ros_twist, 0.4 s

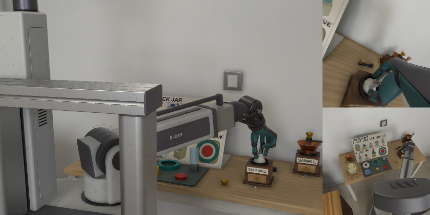R 553 -399 109, -1 0 -100, 88 -47 -1, 32, tips 15 24 122, 24 71 123, 6 71 122, -8 31 77, -18 32 69. Base. Camera -942 -459 594, 94 28 -21, 29 -96 0

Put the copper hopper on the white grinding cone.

twist: {linear: {x: 0.003, y: 0.011, z: 0.114}, angular: {x: 0.00, y: 0.00, z: -0.01}}
gripper: {position: 0.043}
thumb: {thumb_x: 0.000, thumb_y: -0.017, thumb_z: 0.000}
index: {index_x: 0.000, index_y: 0.016, index_z: 0.002}
middle: {middle_x: 0.000, middle_y: 0.017, middle_z: 0.002}
ring: {ring_x: 0.000, ring_y: 0.000, ring_z: 0.003}
little: {little_x: 0.000, little_y: 0.000, little_z: 0.000}
cmd_vel: {linear: {x: 0.000, y: 0.000}, angular: {z: 0.000}}
